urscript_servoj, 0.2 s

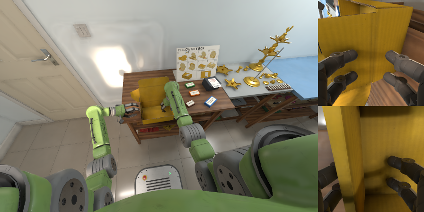R joints -5 3 55 40 39 -116 -48, 568 -151 798, 5 2 -100, -4 100 1, 47, tips 18 -32 147, 18 31 146, -18 32 146, -18 -32 147. L joints 15 -10 47 62 99 -114 -52, 534 95 878, 25 -84 -48, -2 50 -87, 39, tips 19 28 146, 18 -27 147, -18 -29 147, -18 28 147. Torso joints 686. Base. Head -8 55. Camera 102 -9 1523, 57 -8 -82, -14 -99 0
servoj([-0.0886, 0.0527, 0.9533, 0.6935, 0.6858, -2.0223, -0.8421]) # right
rq_move(160) # right
set_thumb([0.018, -0.032, 0.147]) # right
set_index([0.018, 0.031, 0.146]) # right
set_middle([-0.018, 0.032, 0.146]) # right
set_ring([-0.018, -0.032, 0.147]) # right
servoj([0.2679, -0.1777, 0.8118, 1.0784, 1.7201, -1.9831, -0.9088]) # left
rq_move(175) # left
set_thumb([0.019, 0.028, 0.146]) # left
set_index([0.018, -0.027, 0.147]) # left
set_middle([-0.018, -0.029, 0.147]) # left
set_ring([-0.018, 0.028, 0.147]) # left
set_torso([0.686])
set_base([0.000, 0.000, 0.0000])
set_head([-0.1408, 0.9588])

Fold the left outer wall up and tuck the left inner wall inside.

servoj([-0.0938, 0.0459, 0.9393, 0.7016, 0.6610, -2.0009, -0.8497]) # right
rq_move(152) # right
set_index([0.018, 0.035, 0.149]) # right
set_ring([-0.018, -0.033, 0.147]) # right
servoj([0.1918, -0.1818, 0.8282, 1.1032, 1.6242, -1.9539, -0.8684]) # left
rq_move(173) # left
set_index([0.018, -0.028, 0.147]) # left
set_ring([-0.018, 0.028, 0.146]) # left
set_base([0.000, 0.000, -0.0001])
